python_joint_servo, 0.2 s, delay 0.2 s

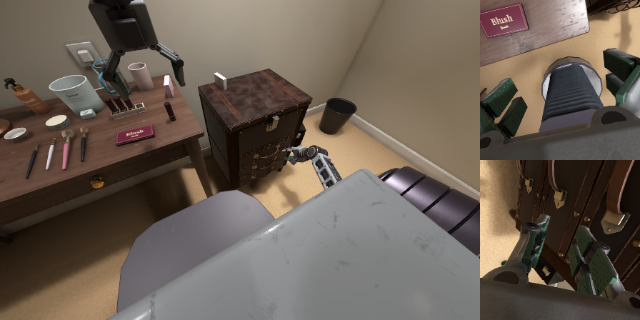R joints -11 25 25 81 54 -45 -129, 513 -609 382, 69 0 -72, 72 0 69, 40. L joints 122 17 -95 85 120 -97 69, 506 -34 957, 0 0 -100, 0 -100 0, 112. Torso joints 74. Camera 90 -38 1151, 54 -29 -79, -48 -88 0
right.servo_j([-0.194, 0.434, 0.442, 1.417, 0.934, -0.779, -2.259])
right.gripper.move(0.040)
left.servo_j([2.124, 0.292, -1.655, 1.490, 2.093, -1.691, 1.207])
left.gripper.move(0.112)
torso.move(0.074)

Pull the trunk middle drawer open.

right.servo_j([-0.239, 0.290, 0.376, 1.534, 0.685, -0.783, -2.097])
left.servo_j([2.124, 0.291, -1.655, 1.489, 2.093, -1.690, 1.207])
